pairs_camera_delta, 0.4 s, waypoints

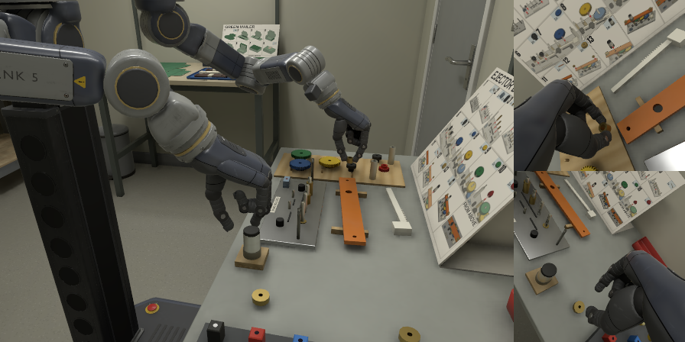R -22 69 546, 2 91 42, 96 -14 24, 12, tips 15 28 124, 15 67 126, 6 43 74, -10 41 66, -21 39 59. L 222 -35 910, 2 91 41, -97 -8 22, 2, tips 15 -34 124, 16 -59 126, 6 -44 64, -10 -41 57, -21 -40 52. Base. Camera 426, -2 -91 -42

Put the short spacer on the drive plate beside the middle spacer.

R: position x=+0 y=+0 z=+0 grip=+1 thumb thumb_x=+0 thumb_y=+0 thumb_z=+0 index index_x=+0 index_y=+0 index_z=+0 middle middle_x=+0 middle_y=+0 middle_z=+0 ring ring_x=+0 ring_y=+0 ring_z=+0 little little_x=+0 little_y=+0 little_z=+0 | L: position x=-74 y=+31 z=-83 rotation rx=+0.0 ry=+0.0 rz=+0.2 grip=-1 thumb thumb_x=+1 thumb_y=-9 thumb_z=-3 index index_x=+1 index_y=+9 index_z=-3 middle middle_x=+0 middle_y=-1 middle_z=-1 ring ring_x=-1 ring_y=-2 ring_z=-1 little little_x=+0 little_y=-1 little_z=-1 | base forward=+0 left=+0 turn_left=+0.0
